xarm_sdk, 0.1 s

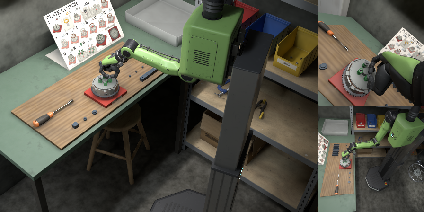R 542 -195 969, 0 0 -100, 99 -12 0, 0, tips 16 35 107, 24 54 109, 7 44 70, -10 41 62. Base. Camera -223 1238 2317, 24 -68 -69, -93 -37 4
arm.set_servo_cartesian([542.3, -195.2, 968.6, 179.9, 0.0, 83.3])
arm.set_gripper_position(0)
arm.move_thumb(16.1, 35.1, 107.5)
arm.move_index(23.8, 53.5, 109.3)
arm.move_middle(6.6, 44.2, 70.3)
arm.move_ring(-10.0, 41.4, 62.2)
base.move(0.0, 0.0, 0.0)

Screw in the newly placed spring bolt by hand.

arm.set_servo_cartesian([542.6, -195.7, 967.9, 179.9, 0.0, 83.3])
arm.move_thumb(19.9, 42.3, 103.4)
arm.move_index(20.9, 46.5, 104.3)
arm.move_middle(6.6, 44.2, 69.4)
arm.move_ring(-9.9, 41.4, 61.9)
